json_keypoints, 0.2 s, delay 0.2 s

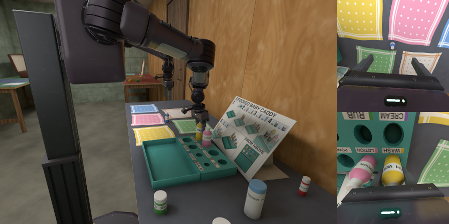R 559 7 92, 19 -1 -98, 8 100 0, 51. L 531 400 202, 0 0 -100, 19 98 0, 110. Base. Camera 2 -699 493, 42 85 -32, 90 -44 1
{"right": {"points": [536.1, 8.9, 209.7, 556.3, -28.4, 91.9, 561.9, 42.7, 91.9]}, "left": {"points": [531.5, 400.8, 322.1, 543.5, 464.2, 201.9, 519.4, 336.5, 202.4]}, "base": [0.0, 0.0, 0.000]}

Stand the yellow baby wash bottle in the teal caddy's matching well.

{"right": {"points": [536.8, 8.9, 208.8, 556.4, -34.9, 91.0, 563.0, 49.1, 91.0]}, "left": {"points": [531.9, 400.8, 321.8, 543.9, 464.3, 201.6, 519.8, 336.6, 202.0]}}
